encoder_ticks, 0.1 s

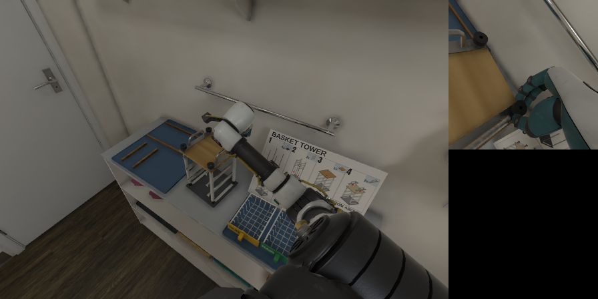R joints 13 40 102 11 -91 54, 460 -502 256, 1 0 -100, 62 -79 0, 18, tips 14 30 124, 24 64 125, 6 62 125, -10 42 56, -22 42 51. Torso joints 459. Base. Head -43 43. Camera 52 -61 786, 53 -50 -68, -68 -73 0
2197,2500,3205,2169,1018,2657,18,14,30,124,24,64,125,6,62,125,-10,42,56,-22,42,51,459,0,0,2048,1558,2537

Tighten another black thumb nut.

2158,2559,3223,2263,1090,2592,22,15,28,124,24,68,125,6,66,125,-10,41,56,-22,42,51,459,0,0,2048,1560,2535
